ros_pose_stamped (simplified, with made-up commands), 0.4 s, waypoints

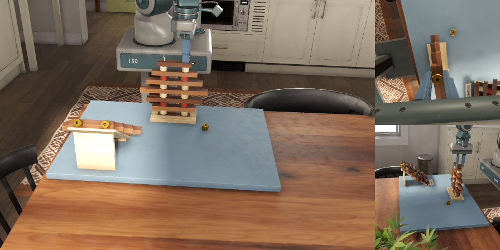R 424 134 989, 0 0 -100, 100 -7 0, 20. Camera 1604 165 1402, -88 -2 -48, -3 100 3
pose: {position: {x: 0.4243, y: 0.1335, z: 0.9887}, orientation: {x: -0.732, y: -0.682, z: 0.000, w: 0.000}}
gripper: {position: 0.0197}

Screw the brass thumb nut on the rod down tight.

pose: {position: {x: 0.4239, y: 0.1339, z: 0.9887}, orientation: {x: -0.881, y: -0.474, z: 0.000, w: 0.001}}
gripper: {position: 0.0004}
